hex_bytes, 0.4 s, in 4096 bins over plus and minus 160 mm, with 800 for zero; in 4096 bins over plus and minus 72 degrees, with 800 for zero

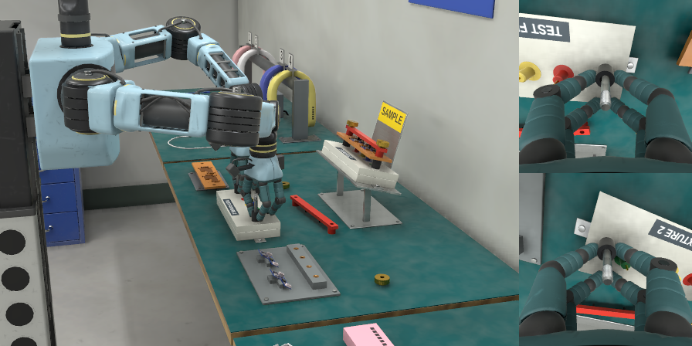R 6 583 1493, 0 100 0, -56 0 83, 14, tips 19 -14 131, 19 17 131, -19 6 128, -19 -7 128. L -36 584 1675, 0 100 0, -32 0 95, 16, tips 19 15 131, 19 -17 131, -19 -11 129, -19 10 129. Base. Camera 1436, 0 31 95, 100 0 0

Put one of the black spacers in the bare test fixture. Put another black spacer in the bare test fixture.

7FF80074280A80A80EB5480073281D8008F482A8008C682A80074582A7FE8007577FE80380CB057F98B680F80073F81180076680C8008AB810800800800
